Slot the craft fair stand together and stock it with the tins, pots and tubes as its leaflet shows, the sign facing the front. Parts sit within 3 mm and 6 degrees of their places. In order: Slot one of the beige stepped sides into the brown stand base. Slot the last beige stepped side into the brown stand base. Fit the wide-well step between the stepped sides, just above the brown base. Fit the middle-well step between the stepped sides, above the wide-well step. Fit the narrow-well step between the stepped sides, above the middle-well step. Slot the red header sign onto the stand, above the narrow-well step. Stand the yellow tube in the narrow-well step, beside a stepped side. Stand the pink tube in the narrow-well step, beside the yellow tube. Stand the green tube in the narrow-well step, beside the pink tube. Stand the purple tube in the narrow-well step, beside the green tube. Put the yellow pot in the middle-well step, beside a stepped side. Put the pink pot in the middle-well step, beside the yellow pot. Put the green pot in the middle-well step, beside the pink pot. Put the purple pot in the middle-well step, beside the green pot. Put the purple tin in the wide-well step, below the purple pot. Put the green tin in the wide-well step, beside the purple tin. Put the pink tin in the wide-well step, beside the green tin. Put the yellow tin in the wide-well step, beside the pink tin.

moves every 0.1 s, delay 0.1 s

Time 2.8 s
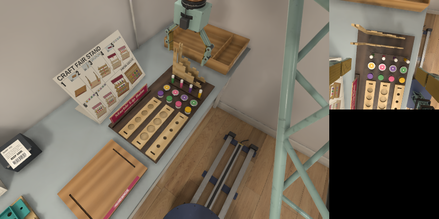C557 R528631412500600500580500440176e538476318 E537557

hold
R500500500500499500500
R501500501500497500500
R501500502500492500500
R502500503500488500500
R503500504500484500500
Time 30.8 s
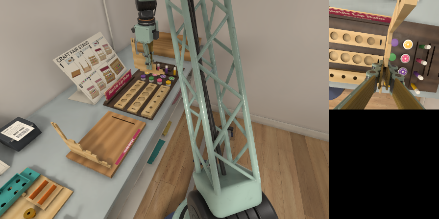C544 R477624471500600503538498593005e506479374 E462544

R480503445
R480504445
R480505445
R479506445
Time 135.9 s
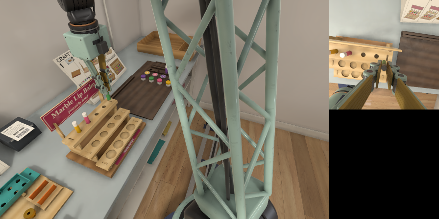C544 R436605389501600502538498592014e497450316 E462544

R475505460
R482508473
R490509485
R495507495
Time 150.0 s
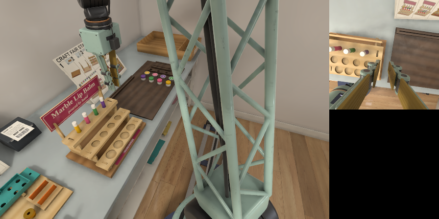C544 R446606402499600499538502593026e500452324 E462544

R537513542501500498509
R537514541
R537514541502500499505
R537515541
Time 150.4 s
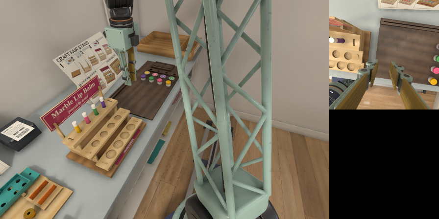C544 R461611419499600498538502593035e504456336 E462544

R536516542502500499504
R536517541
R536518541
R536519540
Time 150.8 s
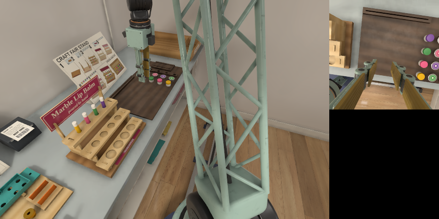C544 R476617436498600498537502593044e508461349 E462544

R535520540
R535520540
R535522540
R534525539
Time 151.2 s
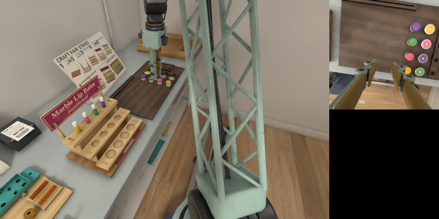C544 R491624453498600498537502593044e514469363 E462544

R532526536
R528527532
R521525524
R512520514
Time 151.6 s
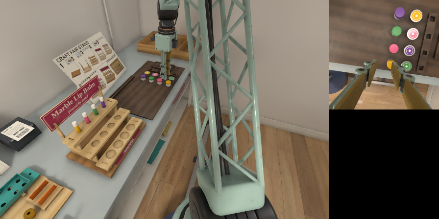C544 R504634468499600498537503593044e519479376 E462544

R505512506
R502506502
hold
R500500500501500499500
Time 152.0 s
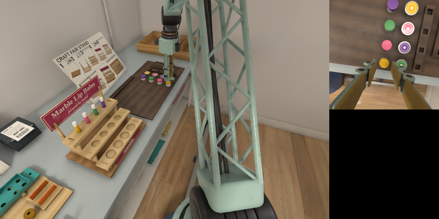C544 R507640472499600499538501593044e520482381 E462544

hold
hold
R499505500
R499510500
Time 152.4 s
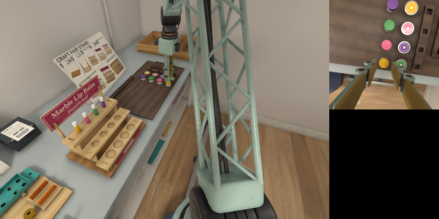C544 R507640472500600500538500593044e520482381 E462544

R500517500
R500520499
R500517499
R500511500
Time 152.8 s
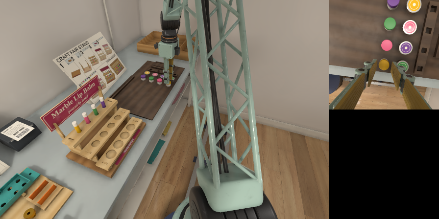C544 R507646472500600499538500593044e519485383 E462544

R500505501
R500502500
hold
R500499500500500500460
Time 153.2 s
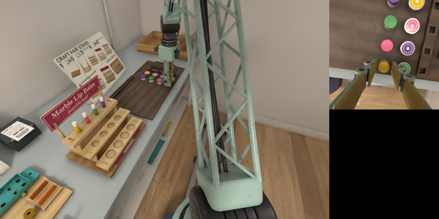C544 R507650472500600500538500593044e519486385 E462544

R500500500500500500460
R500500500500500500460
R500500500500500500467
hold
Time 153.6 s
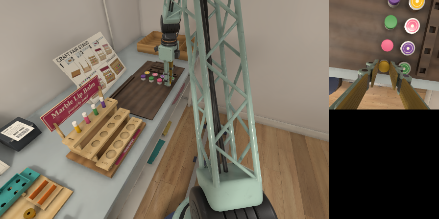C544 R507649472500600500538500593032e519486385 E462544

hold
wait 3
R500494499
R498487496
R491479485
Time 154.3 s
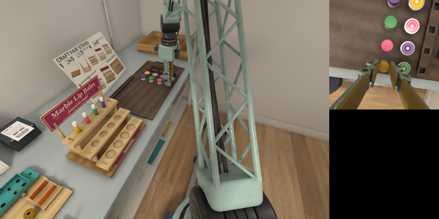C544 R507648471500600500538500593031e519486384 E462544

R484478473
R477478462
R473481456
R472483453
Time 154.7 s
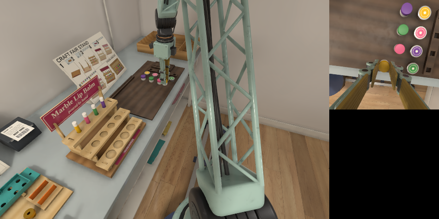C544 R500639459500600501538499593031e517477374 E462544

R472485451
R471487451
R471488452
R471489452
